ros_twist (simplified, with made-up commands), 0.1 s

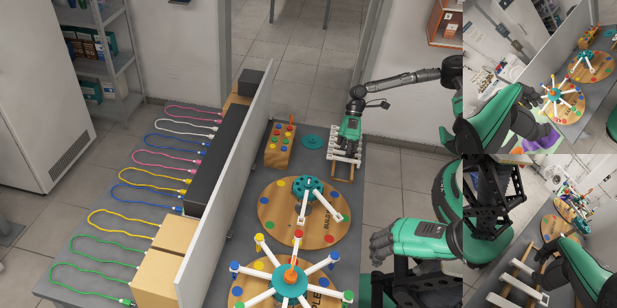R 335 -322 68, 0 0 -100, -3 100 0, 21, tips 15 29 124, 24 64 125, 7 65 125, -10 40 66, -21 39 60. L 266 355 417, 0 0 -100, -94 35 0, 46, tips 15 -16 125, 21 -77 126, 4 -77 125, -12 -78 122, -28 -80 109. Base. Camera 451 790 1023, 22 -70 -68, -96 -29 -1

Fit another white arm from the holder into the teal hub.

right_twist: {linear: {x: -0.001, y: -0.005, z: -0.009}, angular: {x: 0.00, y: 0.00, z: 0.00}}
right_gripper: {position: 0.021}
right_thumb: {thumb_x: 0.000, thumb_y: 0.000, thumb_z: 0.000}
right_index: {index_x: 0.000, index_y: 0.000, index_z: 0.000}
right_middle: {middle_x: 0.000, middle_y: 0.000, middle_z: 0.000}
right_ring: {ring_x: 0.000, ring_y: 0.000, ring_z: 0.000}
right_little: {little_x: 0.000, little_y: 0.000, little_z: 0.000}
left_twist: {linear: {x: 0.000, y: 0.000, z: 0.000}, angular: {x: 0.00, y: 0.00, z: 0.00}}
left_gripper: {position: 0.046}
left_thumb: {thumb_x: 0.000, thumb_y: 0.000, thumb_z: 0.000}
left_index: {index_x: 0.000, index_y: 0.000, index_z: 0.000}
left_middle: {middle_x: 0.000, middle_y: 0.000, middle_z: 0.000}
left_ring: {ring_x: 0.000, ring_y: 0.000, ring_z: 0.000}
left_little: {little_x: 0.000, little_y: 0.000, little_z: 0.000}
cmd_vel: {linear: {x: 0.000, y: 0.000}, angular: {z: 0.00}}
